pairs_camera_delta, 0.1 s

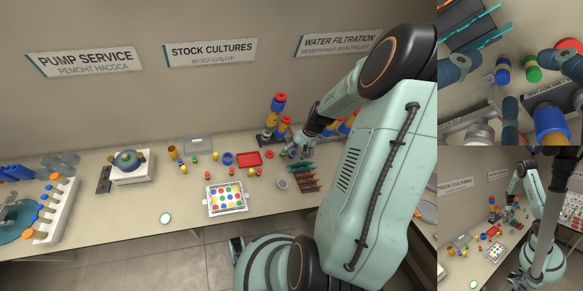R 367 32 775, 0 58 81, -64 -63 45, 58, tips 0 -37 146, 32 18 147, -32 18 146. Base. Head -9 54. Camera 769, 0 -58 -81

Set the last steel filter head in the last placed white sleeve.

position x=+0 y=+0 z=+0 grip=+1 thumb thumb_x=+0 thumb_y=+1 thumb_z=+0 index index_x=+0 index_y=+0 index_z=+0 middle middle_x=+0 middle_y=-1 middle_z=+0 | base forward=+0 left=+24 turn_left=+0.1
